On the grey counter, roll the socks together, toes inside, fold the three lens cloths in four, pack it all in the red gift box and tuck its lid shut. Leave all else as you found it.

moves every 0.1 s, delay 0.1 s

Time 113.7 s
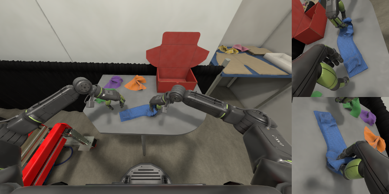C548 R516633339503600498416503555000t510551619i522558625m504563627r487554622l472555610e601585290 L456620339500600500407500464040t515481624i521425625m504426625r487425622l472423609e383582277 E500548

R509505494508500513500
R508507494508500513500
R508508494509500513500
R508510494508500512500
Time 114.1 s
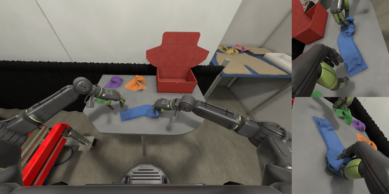C548 R519636337484598510418481554000t510551619i522558626m504563627r487554622l472555610e610589279 L456620339500600500407500464040t515481624i521425625m504426625r487425622l472423609e383582277 E500548

R506509495506500510500
R504507497505500507500
hold
hold
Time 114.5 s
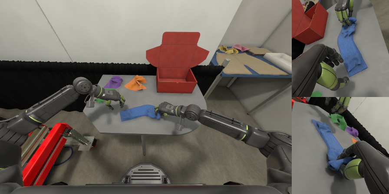C548 R521640336469593521422463551000t510551619i522558626m504563627r487554622l472555610e614590270 L456620339500600500407500464040t515481624i521425625m504426625r487425622l472423609e383582277 E500548

hold
R500499499
R500499499500500501500
hold
hold
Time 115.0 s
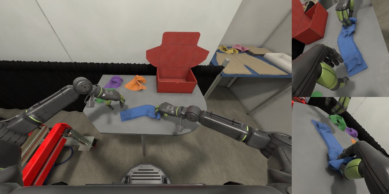C548 R521640336468593521423462551000t510551619i522558626m504563627r487554622l472555610e614590270 L456620339500600500407500464040t515481624i521425625m504426625r487425622l472423609e383582277 E500548

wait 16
R501499498
R502500498t509518490i498481492m500487494r501500500l500501500
R503500498t506500500i499492497m500493497r500504500l500505500
R503499497t505483505i499503500m500499498r500509500l500505499
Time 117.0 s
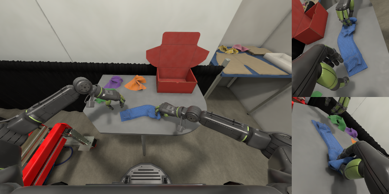C548 R521640336468593521423462551000t510551619i522558626m504563627r487554622l472555610e615590270 L456620339500600500407500464040t515481624i521425625m504426625r487425622l472423609e383582277 E500548

R502499497t505478506i498506500m500501499r500509499l500509500
R502499497t507478505m500501498r500507500l500507500
R502499498t503484502i499508500m500505500r500506500l500509500
R503499498t500494500i500504500
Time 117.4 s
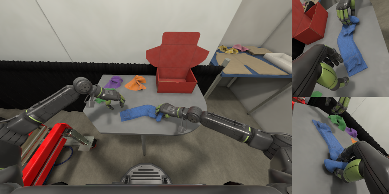C548 R522640335468593521423462551016t515532624i521563625m504563625r487563621l472563609e615589269 L456620339500600500407500464040t515481624i521425625m504426625r487425622l472423609e383582277 E500548

R503499498t499497500i500505500m500506501r500505500l500506500
R503499497t498497500i500504500m500505500r500505500l500506500
R502499497t499496500i500505500m500505500r500505500l500505500
R502499497t499495500i500504500m500504500r500505500l500504500
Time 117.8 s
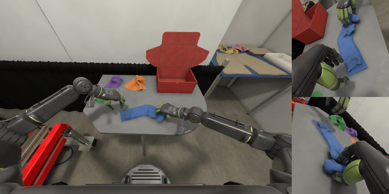C548 R523640334468593521423462551028t515525625i521569625m504569626r487569622l472571609e616589268 L456620339500600500407500464040t515481624i521425625m504426625r487425622l472423609e383582277 E500548

R502499498t500493500i500504500m500504500r500504500l500504500
R503499498t500492500i500504500m500504500r500504500l500504500
R503499498t500490500i500504500m500505500r500504500l500505500
R502500497t500490500m500503500
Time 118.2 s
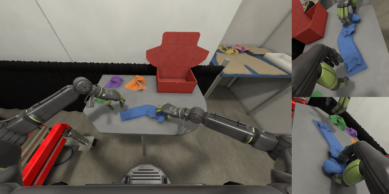C548 R525639334468593521423462551039t515521624i521574625m504574625r487575622l472577609e617588268 L456620339500600500407500464040t515481624i521425625m504426625r487425622l472423609e383582277 E500548

hold
Rt500492500
R501501499
hold
R502500499500500499500
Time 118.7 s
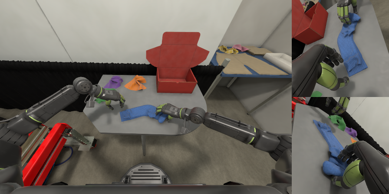C548 R525639333468592521423462551045t515516624i521576625m504577625r487577622l472580609e617587267 L456620339500600500407500464040t515481624i521425625m504426625r487425622l472423609e383582277 E500548

R504497497499500498500t500494501
R506492496498500496500t500495501
R504483498496500494500
R499475500495500492500t500504500
